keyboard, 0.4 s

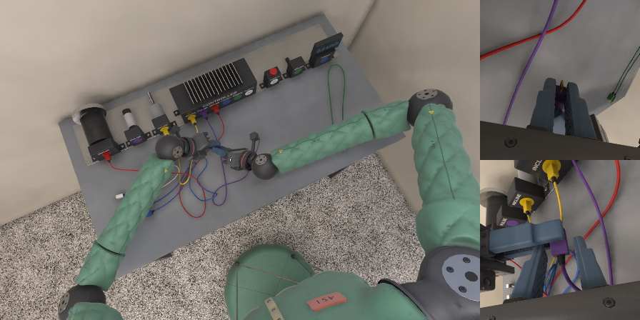R -69 1059 338, -76 49 43, 63 71 31, 31. L -83 1058 356, 64 71 30, 64 -71 31, 12. Base. Camera 1141, 1 96 27, 100 -1 0

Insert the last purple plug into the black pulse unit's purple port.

R> r1 x31 L> x12
